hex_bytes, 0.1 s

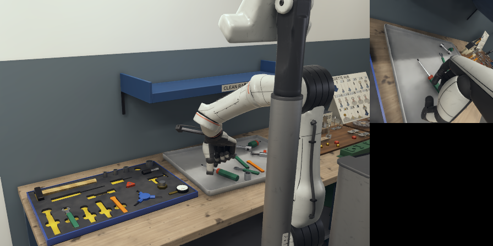R 108 562 1218, 2 100 2, 34 -2 94, 21, tips 24 37 154, 24 97 156, 9 62 105, -14 57 94, -31 55 84. Base. Camera 1436, 0 29 96, 100 1 0

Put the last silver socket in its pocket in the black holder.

6FA89C8167FB80D875D8D800800800800800800800800800800800800800800800800800800
